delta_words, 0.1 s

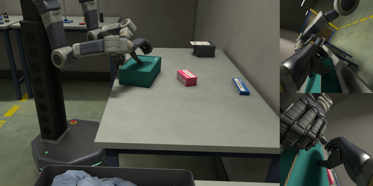R 23 386 1203, 57 76 32, 25 -53 81, 45, tips 24 16 124, 21 76 125, 4 76 125, -13 77 121, -28 79 109. L -100 427 1227, 12 87 -48, 45 39 80, 30, tips 15 -24 124, 21 -69 125, 4 -69 126, -13 -67 121, -29 -73 110. Base. Camera 1299, 0 44 90, 100 -1 0

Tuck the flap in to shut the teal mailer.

R left 3 down 10 away 1 tipleft 1 open 14t508486500i500500500r500500500l500500500 L left 12 up 6 away 23 tipaway 0 close 1t500500500i500500500m500500500r501497501l500501500 B500500500
